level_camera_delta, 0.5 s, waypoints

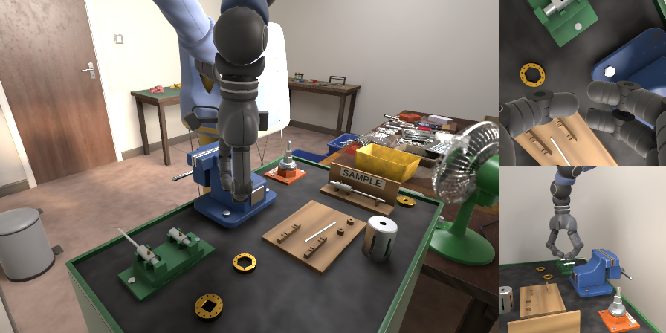R -23 263 453, -4 100 3, -18 -4 98, 6, tips 0 -15 159, 15 14 160, -15 14 160. Base. Camera 369, 0 42 91, 100 -1 0

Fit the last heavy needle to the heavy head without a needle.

R653516508504444498501t500500499i500500500m500500500 B500500500
